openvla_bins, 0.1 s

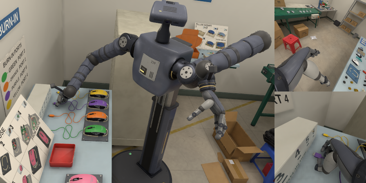R -534 78 1595, -57 72 40, -10 -55 83, 14, tips 17 26 106, 17 68 107, 6 44 74, -10 40 66, -22 39 60. L 240 126 858, -55 82 -18, -83 -53 16, 96, tips 15 12 123, 21 -106 124, 4 -106 125, -13 -107 122, -28 -104 102. Base. Camera 991, 14 -84 -53

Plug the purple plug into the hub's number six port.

128 130 130 128 128 128 36 128 125 129 128 130 130 128 128 129 128 128 128 129 128 129 128 128 128 128 128 128 255 128 128 128 128 128 128 128 128 128 128 128 128 128 128 128 128 128 128
